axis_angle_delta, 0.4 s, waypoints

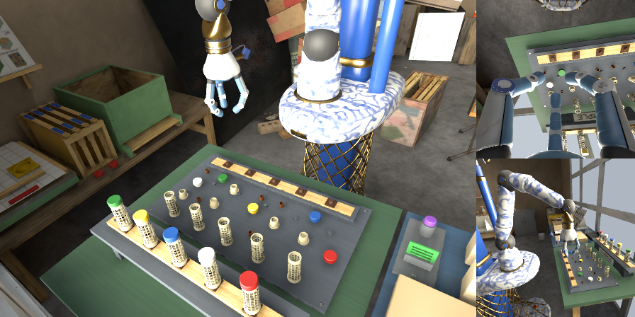R 440 -49 200, -1 0 -100, 50 87 -1, 34, tips 0 -27 147, 21 12 146, -21 12 146. Base. Camera 916 484 566, -54 -59 -60, -68 73 -9

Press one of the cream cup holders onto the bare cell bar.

position: 0.0 0.0 0.0; gripper: 3.4; thumb: 0.0 0.1 0.0; index: 0.0 0.1 0.1; middle: 0.0 0.1 0.1
base: 2.8 1.5 7.9
